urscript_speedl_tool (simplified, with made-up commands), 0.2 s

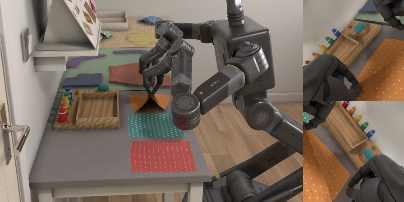R -13 626 1800, -10 99 -1, -90 -9 -43, 0, tips 15 41 124, 16 55 125, 6 43 74, -10 41 66, -21 39 60. L 2 625 1633, -10 100 -1, 96 9 -25, 0, tips 16 -41 123, 17 -55 124, 6 -45 63, -10 -43 56, -22 -42 51. Base. Camera 1478, 0 38 93, 100 0 0

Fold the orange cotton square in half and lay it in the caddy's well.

right: speedl(in_tool([-0.016, 0.030, -0.060, -0.05, -0.03, 0.02]), a=5)
right: rq_move(255)
right: set_thumb([0.000, 0.000, 0.000])
right: set_index([0.000, -0.012, -0.001])
right: set_middle([0.000, 0.000, 0.000])
right: set_ring([0.000, 0.000, 0.000])
right: set_little([0.000, 0.000, 0.000])
left: speedl(in_tool([-0.013, -0.033, -0.060, 0.07, -0.02, -0.02]), a=5)
left: rq_move(255)
left: set_thumb([0.000, 0.000, 0.000])
left: set_index([0.000, 0.000, 0.000])
left: set_middle([0.000, 0.000, 0.000])
left: set_ring([0.000, 0.000, 0.000])
left: set_little([0.000, 0.000, 0.000])
set_base([0.000, 0.000, 0.00])
